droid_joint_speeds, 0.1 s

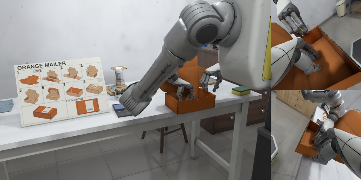R joints 21 43 -34 126 70 -69 -23, 474 -115 831, -1 13 -99, 16 98 12, 27, tips 15 29 134, 25 76 137, 6 68 133, -12 73 132. L joints 30 27 -44 110 64 -76 -30, 495 23 769, -5 -1 -100, 2 100 -1, 23, tips 15 -31 134, 25 -71 135, 7 -71 136, -11 -71 131. Torso joints 718. Base. Camera -555 670 1263, 89 -31 -32, -34 -94 -3

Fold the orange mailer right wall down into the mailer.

[-0.13, 0.24, 0.54, -0.10, 1.00, 0.12, -0.12, 0.56, 0.000, 0.000, 0.000, 0.000, -0.022, -0.001, -0.001, 0.036, 0.001, 0.000, 0.011, -0.006, -0.02, 0.01, 0.00, 0.03, -0.01, 0.00, 0.01, 0.80, -0.009, 0.009, -0.006, 0.000, 0.000, 0.000, 0.000, 0.000, 0.000, 0.000, 0.000, 0.000, 0.001, 0.000, 0.000, 0.00]
